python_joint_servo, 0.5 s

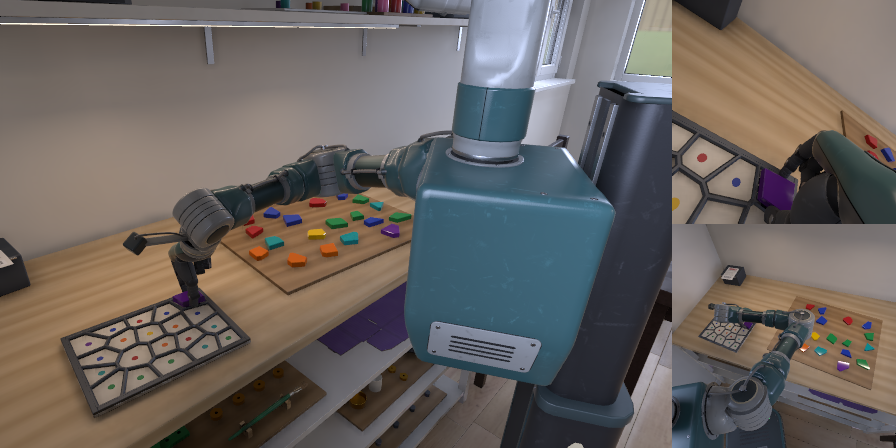R joints 71 38 -82 112 40 -106 107, 532 -116 27, 0 0 -100, 76 -65 0, 21, tips 15 22 125, 16 70 125, 6 45 63, -10 43 56, -22 42 51. Torso joints 605. Base. Camera 87 480 503, 23 -88 -42, -96 -27 2
arm.servo_j([1.245, 0.657, -1.433, 1.948, 0.697, -1.842, 1.876])
arm.gripper.move(0.021)
arm.move_thumb(0.015, 0.022, 0.125)
arm.move_index(0.016, 0.070, 0.125)
arm.move_middle(0.006, 0.045, 0.063)
arm.move_ring(-0.010, 0.043, 0.056)
arm.move_little(-0.022, 0.042, 0.051)
torso.move(0.605)
base.move(0.000, 0.000, 0.000)

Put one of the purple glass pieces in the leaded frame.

arm.servo_j([1.244, 0.657, -1.433, 1.947, 0.697, -1.841, 1.875])
arm.gripper.move(0.027)
arm.move_thumb(0.015, 0.019, 0.125)
arm.move_index(0.016, 0.075, 0.125)
arm.move_ring(-0.011, 0.042, 0.056)
base.move(0.000, 0.000, -0.001)
